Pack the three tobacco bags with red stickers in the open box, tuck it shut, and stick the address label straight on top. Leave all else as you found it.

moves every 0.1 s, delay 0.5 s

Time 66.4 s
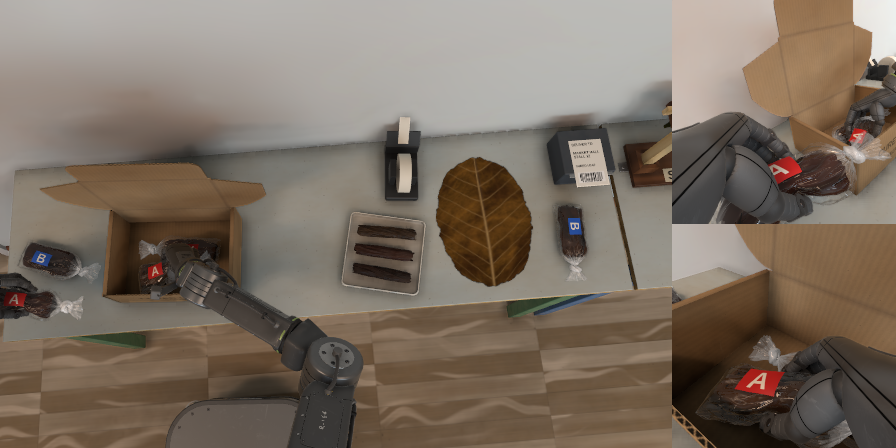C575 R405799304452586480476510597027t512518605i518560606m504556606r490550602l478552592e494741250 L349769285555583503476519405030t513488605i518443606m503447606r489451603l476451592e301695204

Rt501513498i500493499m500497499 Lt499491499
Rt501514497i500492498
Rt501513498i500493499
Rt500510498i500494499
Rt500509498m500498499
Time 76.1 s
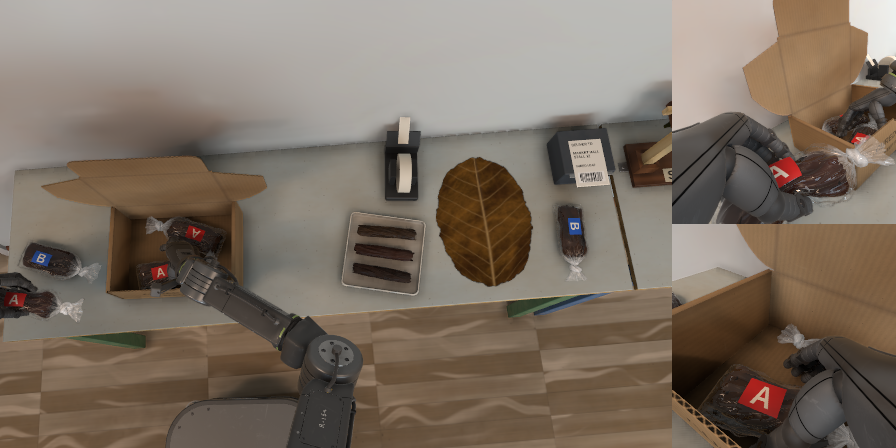C575 R405798305453586479475510596081t512492604i518588605m503588605r490588602l477585588e494740251 L349769285555583503476519405030t513488605i518443606m503447606r489451603l476451592e301695204

R510456504515482495500 L532499510505494498500
R513459504515482495500 L546498515507493498500
R514464504515481495500 L557497519506493498500
R516467504515481495500 L561496522504493499500
R517471504515481495500 L563495525501494500500
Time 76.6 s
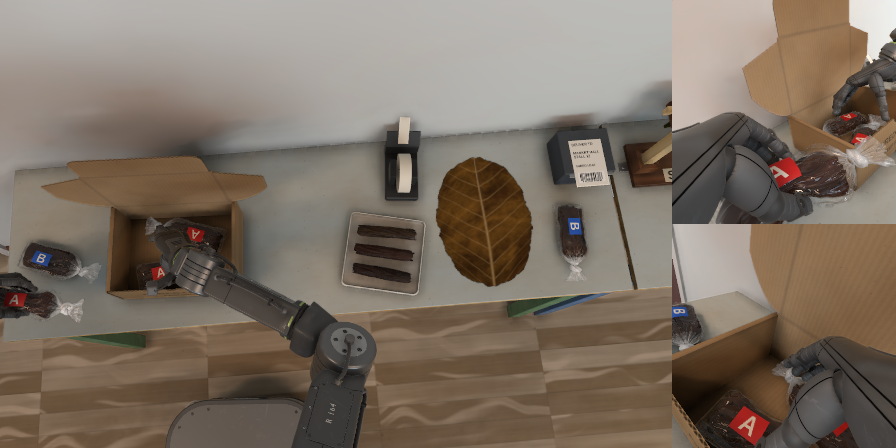C575 R407780307461591485457496590081t513490603i518588605m503588606r490588602l477587586e501731258 L350769285556583504477520405030t513488605i518443606m503447606r489451603l476451592e301695205

R518474504515482495500 L563495528499496501500
R518477504515482495500 L562498531497498502500
R519480504515482495500 L560503533496499503500
R519482505514481494500 L557512533496500503500
R519484505514481494500 L553522532496500502500
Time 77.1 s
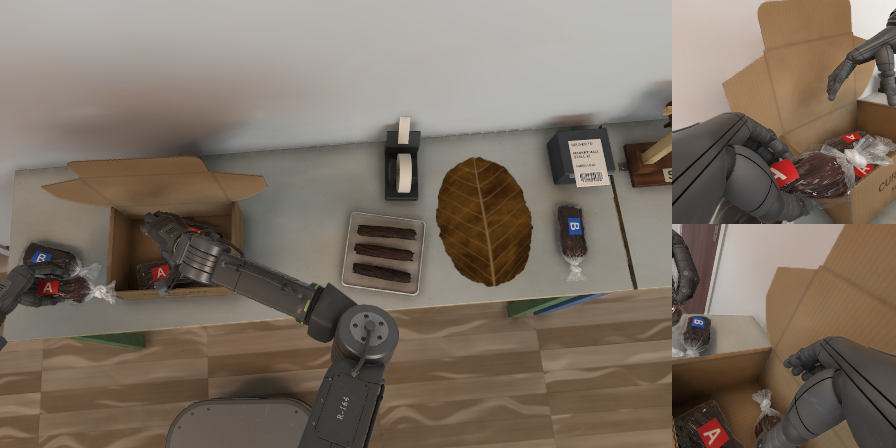C575 R412765310470595496434482573081t512491604i518588605m503588606r490588602l477587586e509720262 L370768294557581515486527405030t513488605i518443606m503447606r489451603l476451592e304705213

R519485505514481494500 L544535527
R519486505514481495500 L534545522498500500500
R518487505514481495500 L521546513
R518488505514481495500 L512540507500500500500
R517488505514480494500 L505532502
